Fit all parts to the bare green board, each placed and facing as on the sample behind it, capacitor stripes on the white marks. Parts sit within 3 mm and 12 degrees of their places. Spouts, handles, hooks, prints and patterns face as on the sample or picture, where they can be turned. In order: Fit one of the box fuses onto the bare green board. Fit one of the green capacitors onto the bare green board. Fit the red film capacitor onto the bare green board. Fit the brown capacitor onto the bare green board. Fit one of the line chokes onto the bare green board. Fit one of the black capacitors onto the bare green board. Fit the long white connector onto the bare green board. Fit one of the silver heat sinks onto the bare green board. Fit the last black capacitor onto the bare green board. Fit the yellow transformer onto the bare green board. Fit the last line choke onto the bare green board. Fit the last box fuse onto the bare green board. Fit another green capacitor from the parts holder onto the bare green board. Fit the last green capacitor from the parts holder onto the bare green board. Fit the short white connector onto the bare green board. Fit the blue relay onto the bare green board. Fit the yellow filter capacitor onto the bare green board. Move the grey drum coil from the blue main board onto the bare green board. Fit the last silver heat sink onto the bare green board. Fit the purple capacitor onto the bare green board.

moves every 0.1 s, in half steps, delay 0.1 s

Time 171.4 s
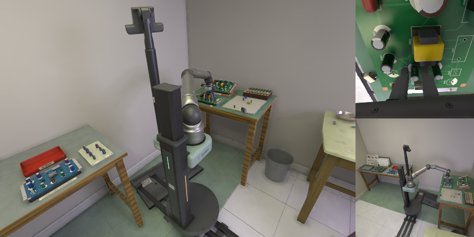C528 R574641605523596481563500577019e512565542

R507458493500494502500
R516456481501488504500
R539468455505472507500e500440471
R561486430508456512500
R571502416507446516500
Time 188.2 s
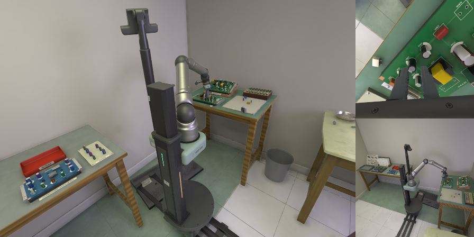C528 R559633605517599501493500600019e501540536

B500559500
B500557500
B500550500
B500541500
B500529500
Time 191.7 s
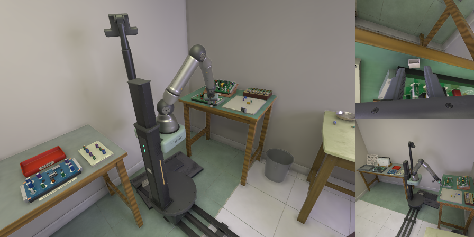C528 R564642581513584552403501524030e526523501

hold
hold
R500500498
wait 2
R500510500502500502500
R500520500
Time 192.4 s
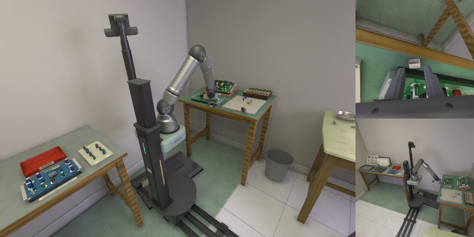C528 R564643581513584552403500524030e526523501

R502522500
R500516502
R500508500
hold
hold
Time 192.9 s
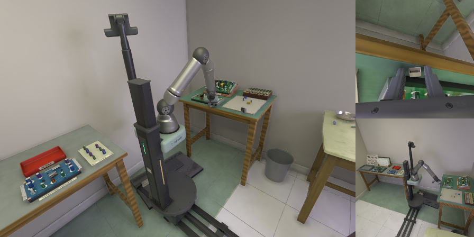C528 R564647581512584553403499524030e531527500

R500500500500500500470
hold
hold
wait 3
R495486507494496501500
R491468515487492504500
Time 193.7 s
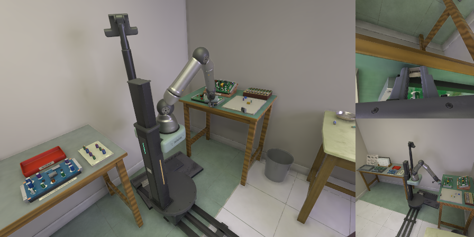C528 R564647581512584553403499524019e531527500

R483462525479486504500
R480464529473482503500
R479466533471480502500e446490565
R477468534469478502500e463500554
R468474547455470501500e467516577
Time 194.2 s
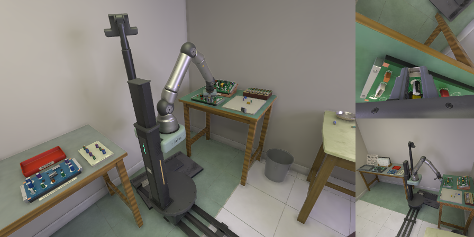C528 R560637588503593536400500510019e513520519

R457478563441460499500
R454488570434456491500
R452498570436456485500
R449502572437456479500
R450502570440454476500
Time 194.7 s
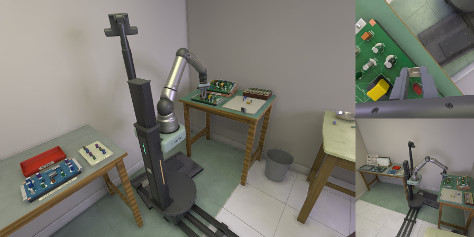C528 R549632604505599484404500474019e504532546

R452502570440454472500
R452504570443456466500
R452514566448458463500
R458522559456460465500
R472524541470470474500
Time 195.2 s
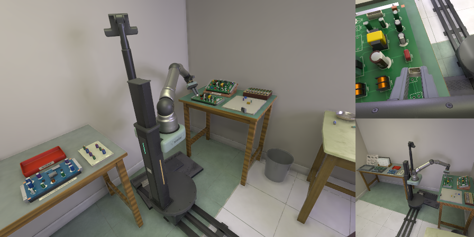C528 R536633624546570445423501436019e487561574

R483520523485484485500
R495512507493494495500
hold
hold
hold
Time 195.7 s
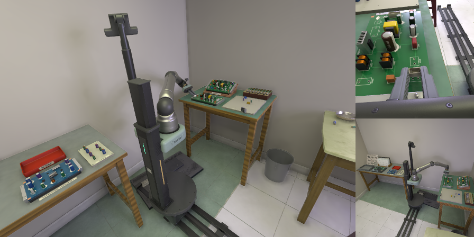C528 R531636630563554444433500426019e479574579

R500506502
R502508502
R502510500
R500510498
R500510500
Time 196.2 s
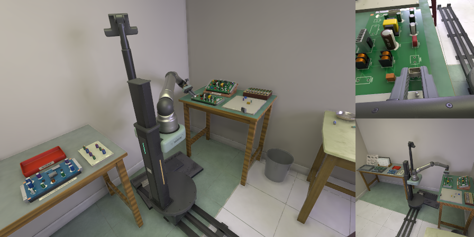C528 R531638630563554444433500426019e479575580

R500508502
R500506500
hold
hold
R500502500
R500506500
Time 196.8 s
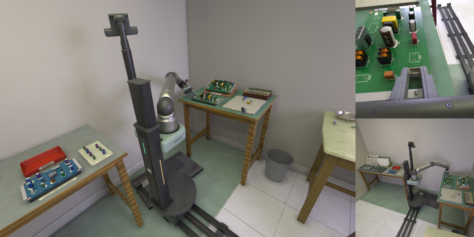C528 R531640630563554444433500426019e479576580

hold
hold
R500502500500500502510
R500502500500500502507
hold
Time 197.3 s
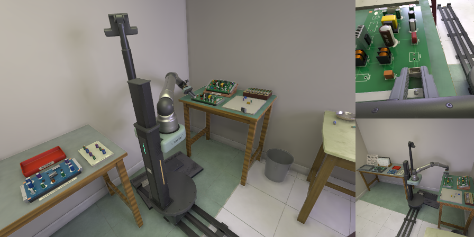C528 R531640630562554444433500426029e479577580

hold
hold
hold
R500484500
R504466499500498500500
R521448496500494500500
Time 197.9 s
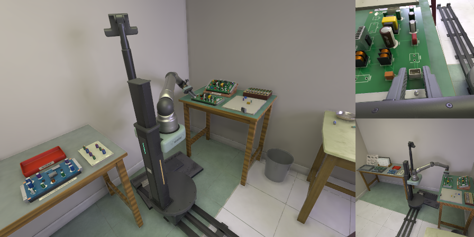C528 R531638630562554444433499425026e479576580

R544444492502490500500
R580456485504482503500
R610474479503476505500
R625490478503472505500
R627498478503470505500
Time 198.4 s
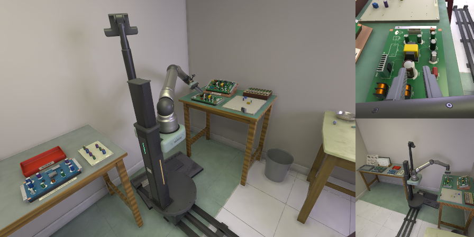C528 R552627626569557456446500416026e484560574

R625504476503470507500
R627508476503470507500
R627512478503470507500
R627514478503470507500
R627516478503470505500
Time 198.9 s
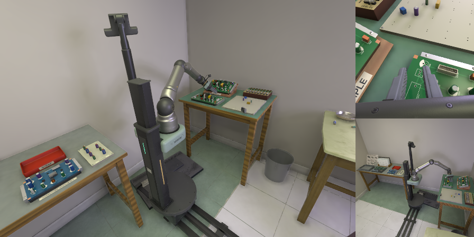C528 R587629620575562478472499404026e500551565

R627518476501470506500
R629520478501470506500
R629518478503470507500
R627518478501470506500
R627516478501470506500
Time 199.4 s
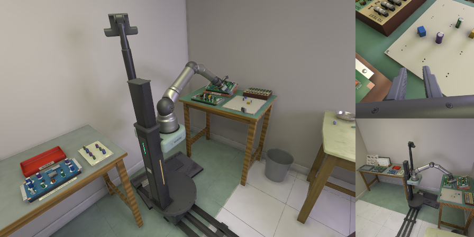C528 R623634613574567499500499400026e521554556

R622516479501470506500
R614512480501472504500
R580510485502482502500
R545506490500490502500
R516502499
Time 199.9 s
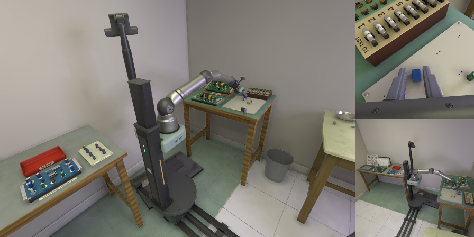C528 R651638607569570515522499403026e544570542

hold
hold
hold
R500516502502498500500
R500530502
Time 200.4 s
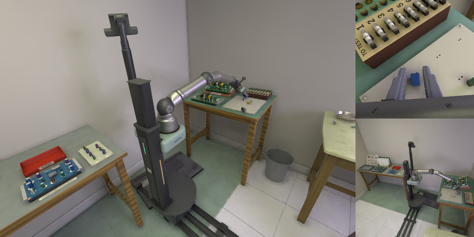C528 R652638608569570516524499403026e545572541

R500528500500498500500
R500518500
hold
hold
R500500500500500500474
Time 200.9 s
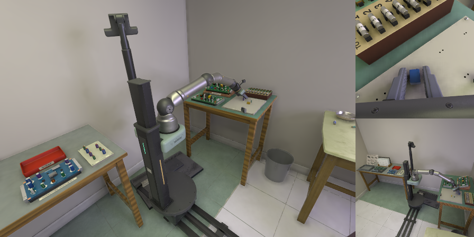C528 R652643608569570518525500403026e546575541

hold
hold
hold
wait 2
R500496500
R500494500
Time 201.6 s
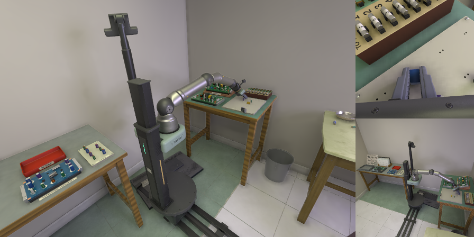C528 R652643608569570518525500403015e546575541

R500490500
R500488500
R500484500
R500482500
R500480500
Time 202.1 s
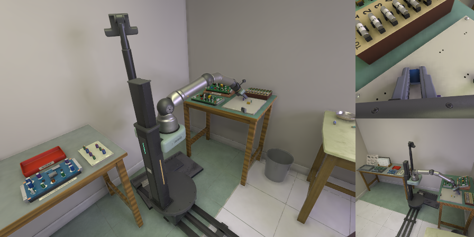C528 R652643608568571518525500403015e546575541

hold
R500480500
hold
hold
R500480500
R500478500
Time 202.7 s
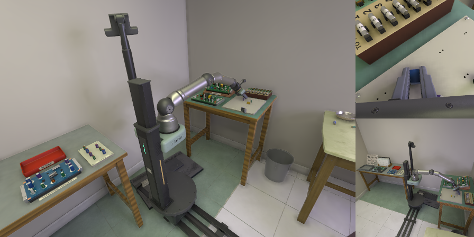C528 R652643608568572518525500403015e546575541

hold
R500476500
hold
R500474500
hold
hold
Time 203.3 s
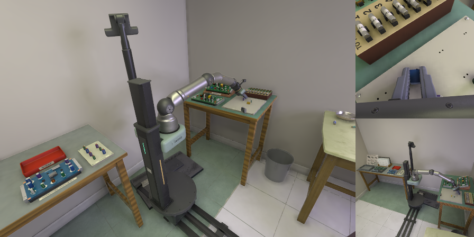C528 R652643607567572518525500403015e546574540

hold
hold
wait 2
R502476500
hold
R502474500
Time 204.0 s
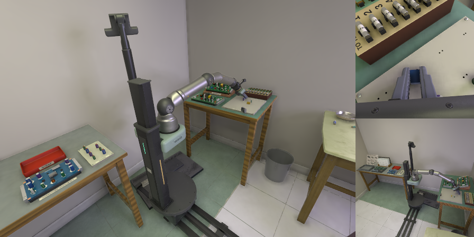C528 R652642607567572517525500403015e546574540

hold
R500472500
hold
R500472500
hold
hold
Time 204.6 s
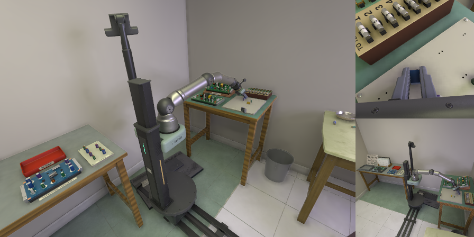C528 R652642607567572517525500403015e546574540

hold
R501476504496500491500
R501480506488500489500
R500482508486500489500
R500484508488500489500
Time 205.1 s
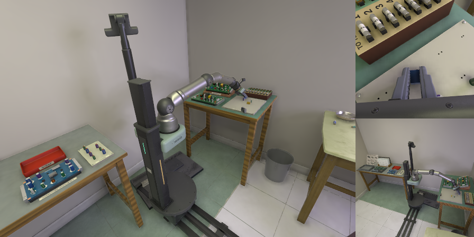C528 R652642608568572512525493403015e546576542

R500486510486500489500
R500488512485498491500
R500490510491498492500
R500490510
R500490510499498494500
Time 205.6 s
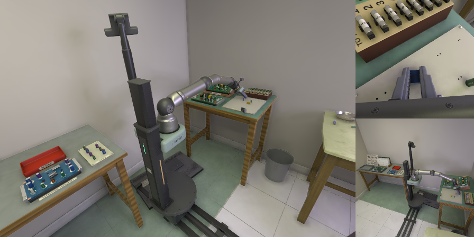C528 R652641608571571504524481405015e544582547

R500490510499498494500
hold
hold
hold
R498490510
hold
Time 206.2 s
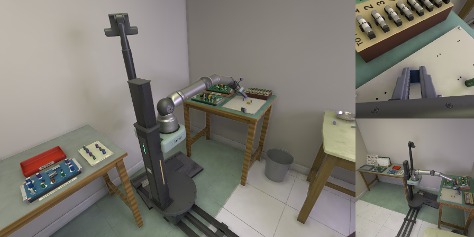C528 R652641608571570503524480405015e544583547

R498488510
hold
hold
hold
hold
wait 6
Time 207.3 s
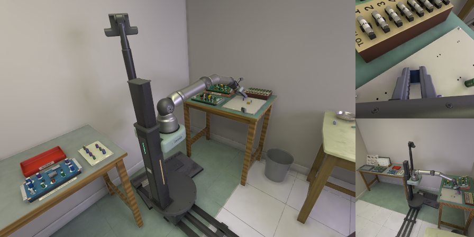C528 R652641608572570503524479405015e543582547

R497496506
hold
hold
hold
hold
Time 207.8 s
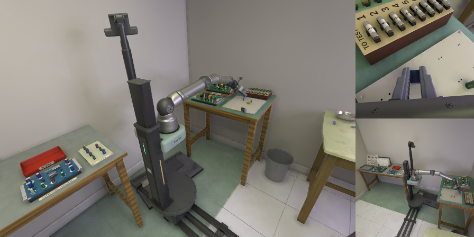C528 R652639610573568504525480405015e543581547

hold
hold
hold
R487494502500504500500
R471486504500508500500
R435474508502516502500
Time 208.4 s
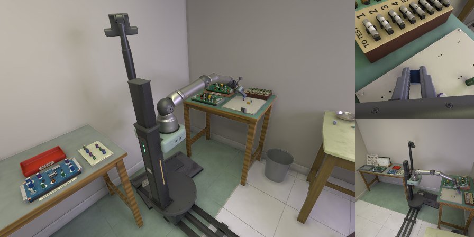C528 R650639610573569503523480405015e543580548

R404466510506524503500
R384458512506530503500
R375458512506534503500
R373460512506534503500
R373462514506534503500
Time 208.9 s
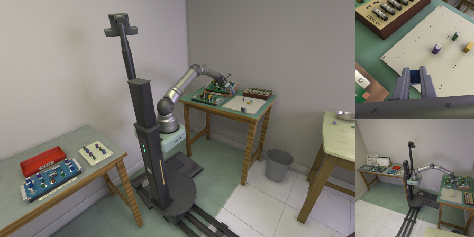C528 R621629613570570489499486401015e527559554

R373470514506534501500
R371480515506534501500
R373490514506532501500
R373498514506534501500
R373500514506534499500
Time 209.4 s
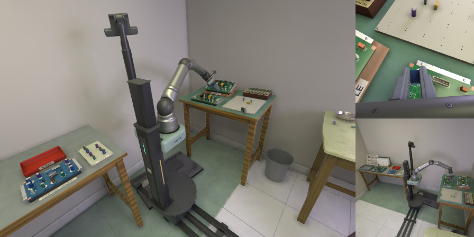C528 R586623617564572473468492405015e509548559

R373504516504534499500
R371518513504534499500
R375534514506532499500
R389544513504528499500
R408550511504524499500
